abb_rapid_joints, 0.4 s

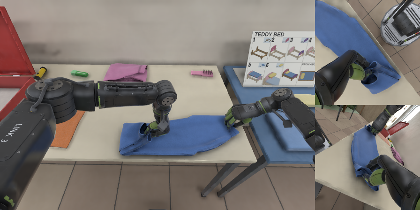R joints 50 45 -48 46 111 -86 -103, 500 -341 20, 1 20 -98, 1 98 20, 2, tips 18 41 123, 22 60 125, 4 57 125, -13 53 122, -27 54 109. L joints 80 9 -100 82 80 -84 -17, 434 37 67, 2 69 -72, 2 72 69, 0, tips 14 -39 124, 21 -53 126, 3 -53 124, -12 -47 122, -28 -49 109. Torso joints 423. Base. Head 0 48. Camera 101 -1 610, 67 0 -74, 0 -100 0
T_ROB_R: MoveAbsJ [49.6,44.9,-48.0,46.1,111.2,-86.2,-102.7], vmax, fine, tool0;
T_ROB_R: g_MoveTo 2.3;
T_ROB_R: Set_thumb [18.3,41.0,122.8];
T_ROB_R: Set_index [22.4,59.7,125.3];
T_ROB_R: Set_middle [4.3,56.8,124.9];
T_ROB_R: Set_ring [-12.8,52.7,121.9];
T_ROB_R: Set_little [-27.3,53.9,109.4];
T_ROB_L: MoveAbsJ [80.5,8.9,-99.7,82.0,80.2,-84.2,-16.5], vmax, fine, tool0;
T_ROB_L: g_MoveTo 0.0;
T_ROB_L: Set_thumb [14.4,-38.7,124.3];
T_ROB_L: Set_index [21.3,-53.4,126.2];
T_ROB_L: Set_middle [3.4,-52.6,124.5];
T_ROB_L: Set_ring [-12.3,-47.2,121.7];
T_ROB_L: Set_little [-27.6,-49.3,109.5];
Set_torso [422.8];
Set_base [0.0,0.0,0.0];
Set_head [0.1,47.9];

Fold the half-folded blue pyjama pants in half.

T_ROB_R: MoveAbsJ [49.4,44.6,-48.2,45.5,110.8,-86.0,-102.9], vmax, fine, tool0;
T_ROB_R: g_MoveTo 0.0;
T_ROB_R: Set_thumb [21.5,77.8,100.7];
T_ROB_R: Set_index [19.8,36.1,114.8];
T_ROB_R: Set_middle [4.8,44.6,119.5];
T_ROB_R: Set_ring [-12.7,51.5,121.6];
T_ROB_R: Set_little [-27.3,53.8,109.4];
T_ROB_L: MoveAbsJ [78.9,2.3,-101.7,74.8,79.0,-86.0,-16.4], vmax, fine, tool0;
T_ROB_L: Set_thumb [21.6,-80.7,99.0];
T_ROB_L: Set_index [18.7,-27.4,113.1];
T_ROB_L: Set_middle [4.9,-42.2,119.2];
T_ROB_L: Set_ring [-12.2,-47.2,121.1];
T_ROB_L: Set_little [-27.9,-50.1,109.4];
